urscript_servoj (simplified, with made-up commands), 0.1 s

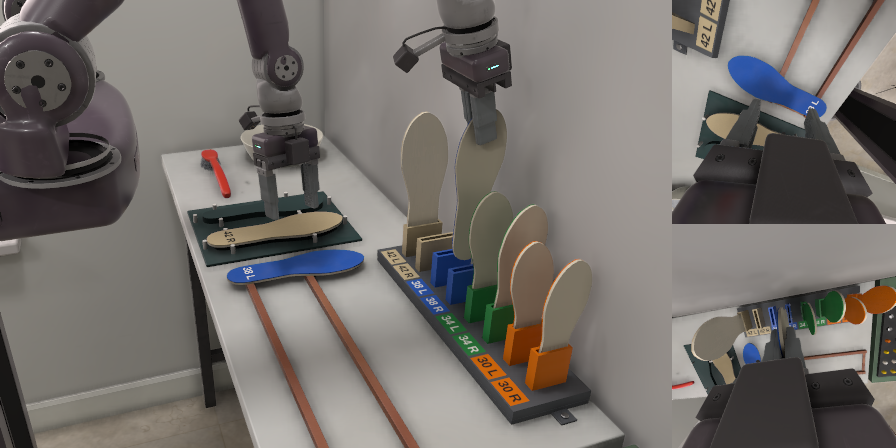R joints 2 39 5 79 4 41 -5, 601 -201 297, 25 3 -97, 0 -100 -3, 9. L joints -28 42 13 112 36 10 -82, 383 -5 132, 3 -13 -99, -97 -26 0, 65. Torso joints 803. Base. Camera 118 -947 598, 30 84 -46, 94 -34 0
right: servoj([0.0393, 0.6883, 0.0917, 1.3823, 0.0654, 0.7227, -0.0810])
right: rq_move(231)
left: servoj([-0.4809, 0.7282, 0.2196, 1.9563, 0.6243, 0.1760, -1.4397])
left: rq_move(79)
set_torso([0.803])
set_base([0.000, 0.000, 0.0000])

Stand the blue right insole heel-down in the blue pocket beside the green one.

right: servoj([0.0222, 0.7186, 0.0834, 1.3456, 0.0009, 0.7294, -0.0157])
right: rq_move(255)
left: servoj([-0.5256, 0.8451, 0.0061, 2.0175, 0.1017, 0.2512, -0.8807])
set_base([0.000, 0.000, -0.0001])
